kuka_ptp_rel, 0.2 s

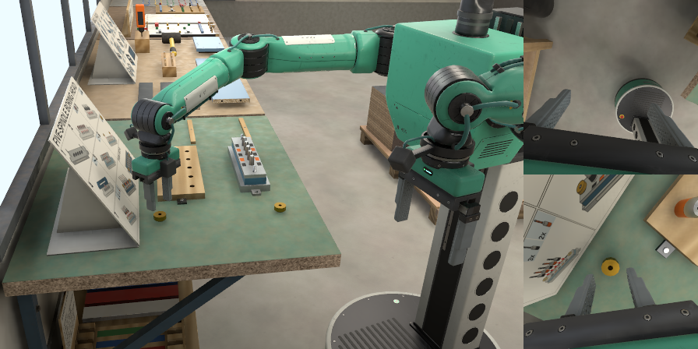R joints 90 17 -101 53 -83 81 -87, 768 -147 55, -1 -1 -100, -83 -55 1, 45. L joints -25 119 29 107 115 -82 29, 509 432 257, 0 0 -100, 0 -100 0, 110. Torso joints 621. Base. Camera 1014 911 675, -39 -80 -46, -91 42 4

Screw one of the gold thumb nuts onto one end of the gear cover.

R: PTP_REL {A1 -0.28, A2 -0.42, A3 -0.03, A4 -0.72, A5 -0.06, A6 -0.17, A7 -0.52}
L: PTP_REL {A1 -0.04, A2 -0.05, A3 -0.02, A4 -0.08, A5 -0.02, A6 0.01, A7 -0.10}
